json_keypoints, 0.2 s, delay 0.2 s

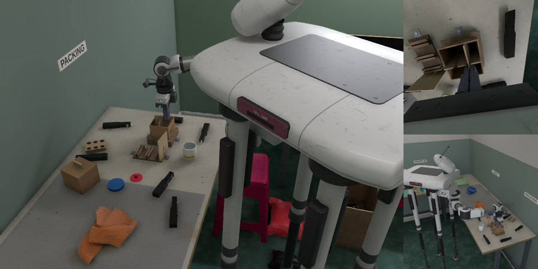R 705 -6 103, 0 0 -100, 64 -77 0, 1. Base. Camera -415 649 915, 66 -49 -57, -60 -80 -2
{"arm": {"points": [704.7, -5.3, 223.0, 697.8, 2.6, 102.9, 711.2, -13.7, 103.0]}, "base": [0.0, 0.0, 0.000]}

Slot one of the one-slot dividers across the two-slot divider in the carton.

{"arm": {"points": [704.8, -5.4, 221.0, 693.6, 7.6, 101.0, 715.3, -18.8, 101.0]}, "base": [-0.1, -0.2, 0.000]}
